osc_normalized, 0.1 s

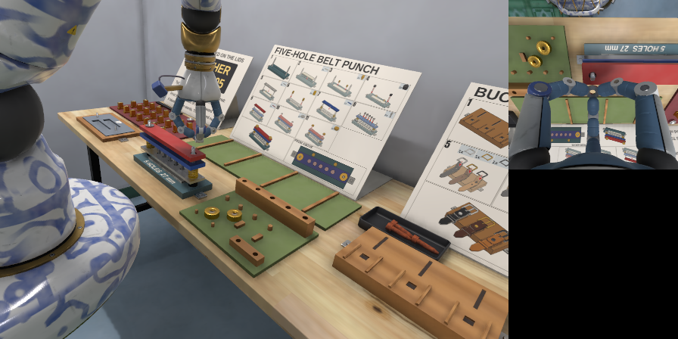R 412 89 128, 0 1 -100, 50 86 0, 16, tips 0 -16 132, 13 8 132, -14 8 132. Base. Camera 29 -448 386, 66 61 -44, 72 -69 10

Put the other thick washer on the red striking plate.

[-0.019, 0.000, -0.022, 0.000, 0.000, 0.000, 0.99, 0.000, 0.000, 0.000, 0.000, 0.000, 0.000, 0.000, 0.000, 0.000, 0.000, 0.000, 0.000]
